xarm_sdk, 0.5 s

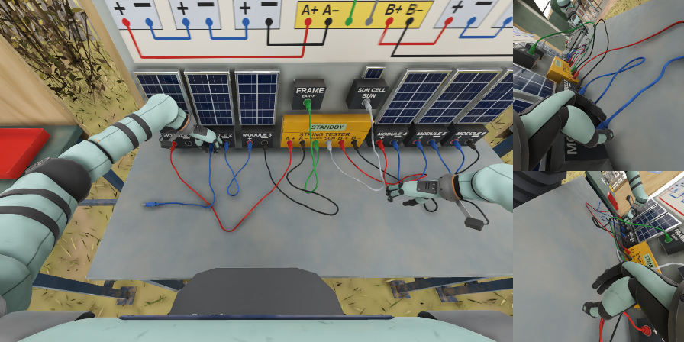R 351 -411 86, 13 -6 -99, 42 91 0, 26, tips 13 20 105, 18 58 105, 3 59 106. L 550 155 78, 13 0 -99, -1 100 0, 17, tips 13 -23 105, 18 -53 106, 3 -53 105. Base. Head 0 54. Camera 74 -1 632, 57 0 -82, 0 -100 0
right.set_servo_cartesian([350.8, -410.6, 86.0, 179.8, 8.2, 155.2])
right.set_gripper_position(275)
right.move_thumb(13.0, 19.9, 104.6)
right.move_index(17.6, 58.3, 105.1)
right.move_middle(3.4, 58.7, 105.6)
left.set_servo_cartesian([549.6, 155.1, 78.2, 179.8, 7.3, -179.6])
left.set_gripper_position(184)
left.move_thumb(13.4, -22.9, 104.6)
left.move_index(17.8, -52.7, 106.1)
left.move_middle(3.4, -53.1, 105.5)
base.move(0.0, 0.0, 0.0)
head.move(-0.1, 54.1)

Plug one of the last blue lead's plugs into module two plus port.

right.set_servo_cartesian([350.2, -410.6, 86.1, 179.9, 8.2, 155.2])
right.set_gripper_position(268)
right.move_thumb(13.2, 20.8, 104.2)
right.move_index(18.3, 58.5, 105.0)
right.move_middle(4.2, 58.7, 105.6)
left.set_servo_cartesian([548.6, 155.2, 78.8, 179.8, 7.3, -179.6])
left.set_gripper_position(121)
left.move_thumb(12.8, -27.9, 104.6)
left.move_index(17.9, -50.2, 105.5)
left.move_middle(3.3, -50.7, 105.5)
